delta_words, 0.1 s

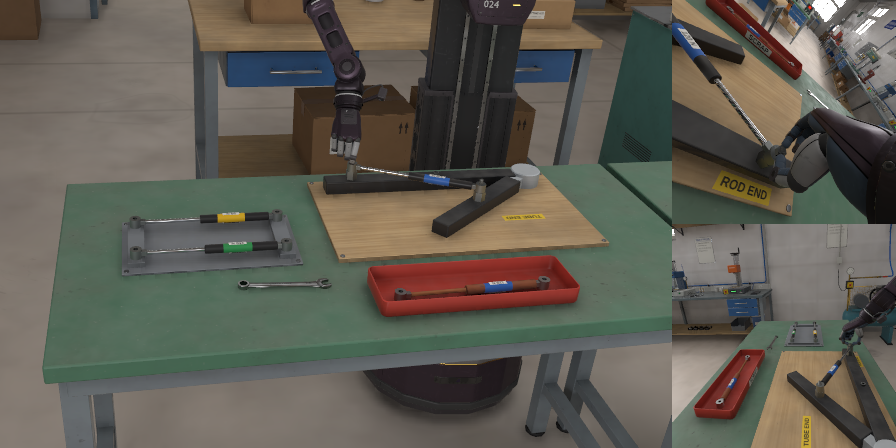R 81 774 1697, 0 100 0, 1 0 -100, 5, tips 14 26 91, 15 51 92, 5 37 62, -8 34 55, -18 33 50. Base. Camera 843, 3 48 88, 100 -6 0

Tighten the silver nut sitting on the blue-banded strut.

R left 1 tipaway 0 close 1t500500498i500497498m500500500r500500499l500500500 B500500500
